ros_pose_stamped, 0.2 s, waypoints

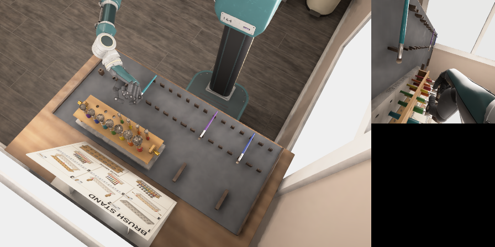R 536 -198 131, 86 32 -41, -33 94 4, 7, tips 17 31 107, 18 63 108, 6 44 74, -10 40 66, -21 39 59. Base. Camera 857 162 1083, -36 -14 -92, -48 88 6
pose: {position: {x: 0.5363, y: -0.1979, z: 0.1315}, orientation: {x: -0.132, y: 0.828, z: 0.107, w: 0.534}}
gripper: {position: 0.0072}
thumb: {thumb_x: 0.0175, thumb_y: 0.0310, thumb_z: 0.1066}
index: {index_x: 0.0177, index_y: 0.0629, index_z: 0.1080}
middle: {middle_x: 0.0064, middle_y: 0.0436, middle_z: 0.0741}
ring: {ring_x: -0.0100, ring_y: 0.0398, ring_z: 0.0662}
little: {little_x: -0.0211, little_y: 0.0392, little_z: 0.0593}
base: {forward: 0.0000, left: 0.0000, turn_left: 0.000}

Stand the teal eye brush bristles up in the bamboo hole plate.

pose: {position: {x: 0.5057, y: -0.1998, z: 0.1372}, orientation: {x: -0.101, y: 0.906, z: 0.092, w: 0.401}}
gripper: {position: 0.0077}
thumb: {thumb_x: 0.0174, thumb_y: 0.0310, thumb_z: 0.1066}
index: {index_x: 0.0176, index_y: 0.0634, index_z: 0.1077}
middle: {middle_x: 0.0064, middle_y: 0.0439, middle_z: 0.0743}
ring: {ring_x: -0.0101, ring_y: 0.0402, ring_z: 0.0649}
little: {little_x: -0.0207, little_y: 0.0392, little_z: 0.0590}
base: {forward: -0.0001, left: -0.0001, turn_left: 0.000}
